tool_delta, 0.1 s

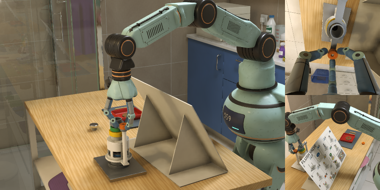R -73 509 1301, 1 100 0, 100 -1 5, 30, tips 0 -23 147, 20 12 147, -21 11 147. Base. Camera 695, -1 30 95, 100 2 0

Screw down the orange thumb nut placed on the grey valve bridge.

R500500499500500502479t500505500i496497500m504497500 B500500500
